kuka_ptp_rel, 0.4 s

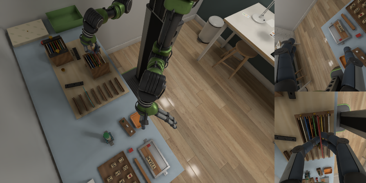R joints -32 -13 127 -20 -85 -150, 366 -80 193, -10 -3 -99, -99 4 10, 0, tips 0 -7 145, 12 8 147, -12 8 146. L joints 38 0 133 0 -110 91, 336 535 319, -18 68 -71, 67 -45 -59, 126, tips 0 75 145, 12 -74 147, -12 -74 147. Torso joints 751. Base. Camera 521 545 917, -30 -30 -91, -83 55 9

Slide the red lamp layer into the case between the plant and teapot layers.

R: PTP_REL {A1 0.55, A2 -1.15, A3 -5.55, A4 0.32, A5 6.25, A6 1.78}
L: PTP_REL {A1 -0.05, A2 0.01, A3 -0.01, A4 -0.03, A5 0.00, A6 0.03}
